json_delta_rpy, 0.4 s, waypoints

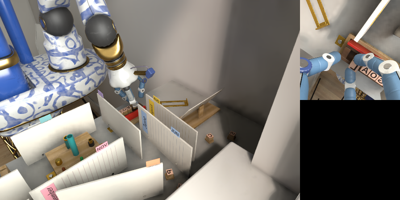R 124 -345 71, 30 -1 -96, -95 2 -30, 21, tips 0 -25 147, 13 8 147, -14 8 147. Base. Camera -192 -813 470, 51 63 -59, 76 -65 -5

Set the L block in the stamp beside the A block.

{"arm": {"position": {"x": -4.1, "y": 0.7, "z": -4.9}, "rotation": {"roll": -0.1, "pitch": 0.2, "yaw": -0.9}, "grip": 0.04, "thumb": {"thumb_x": 0.0, "thumb_y": 0.1, "thumb_z": 0.0}, "index": {"index_x": -7.6, "index_y": -1.4, "index_z": -2.9}, "middle": {"middle_x": 7.8, "middle_y": -0.5, "middle_z": -3.0}}, "base": {"forward": -0.2, "left": 0.0, "turn_left": 0.0}}
